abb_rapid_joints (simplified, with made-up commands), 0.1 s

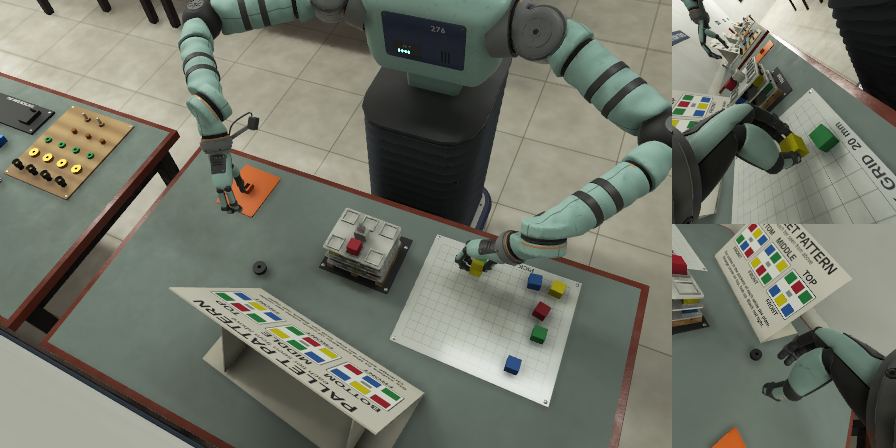R joints 66 76 -54 105 94 -60 46, 560 -248 150, -5 14 -99, 94 33 0, 38, tips 12 13 105, 18 64 105, 3 64 105. L joints 51 75 -52 100 129 -66 -42, 467 262 48, 0 1 -100, -12 99 1, 19, tips 12 -23 104, 20 -54 105, 4 -56 105. Torso joints 205. Base. Camera 1018 314 1008, -46 -32 -83, -44 89 -11
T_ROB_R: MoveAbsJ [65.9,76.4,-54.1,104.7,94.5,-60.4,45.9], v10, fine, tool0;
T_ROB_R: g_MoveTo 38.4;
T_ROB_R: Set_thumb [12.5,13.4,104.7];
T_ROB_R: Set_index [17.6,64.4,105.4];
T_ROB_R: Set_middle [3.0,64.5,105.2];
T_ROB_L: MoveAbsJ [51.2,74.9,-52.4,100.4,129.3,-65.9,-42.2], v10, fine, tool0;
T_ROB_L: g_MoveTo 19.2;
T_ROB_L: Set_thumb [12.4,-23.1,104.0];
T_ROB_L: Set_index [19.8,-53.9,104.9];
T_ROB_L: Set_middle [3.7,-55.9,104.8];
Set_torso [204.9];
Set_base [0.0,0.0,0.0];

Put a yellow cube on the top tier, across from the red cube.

T_ROB_R: MoveAbsJ [65.9,76.4,-54.1,104.6,94.5,-60.3,45.9], v10, fine, tool0;
T_ROB_R: g_MoveTo 38.6;
T_ROB_R: Set_thumb [12.6,13.5,104.7];
T_ROB_R: Set_index [17.6,64.5,105.4];
T_ROB_L: MoveAbsJ [55.5,74.2,-53.0,103.3,128.7,-67.5,-36.0], v200, fine, tool0;
T_ROB_L: g_MoveTo 4.5;
T_ROB_L: Set_thumb [15.4,-40.1,99.0];
T_ROB_L: Set_index [16.8,-42.9,101.9];
T_ROB_L: Set_middle [3.8,-49.0,102.8];
Set_base [-0.1,-0.2,0.0];
